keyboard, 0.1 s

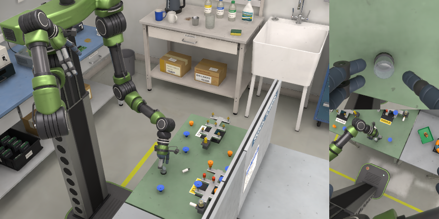R -369 680 1213, 39 92 5, 1 5 -100, 126, tips 0 -75 146, 12 74 147, -12 74 147. L -52 1379 1324, -1 100 0, -27 0 -96, 46, tips 0 32 145, 12 -31 147, -12 -31 146. Base. Camera 2285, -2 61 80, 100 3 0

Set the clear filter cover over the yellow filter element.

L> f4 s1
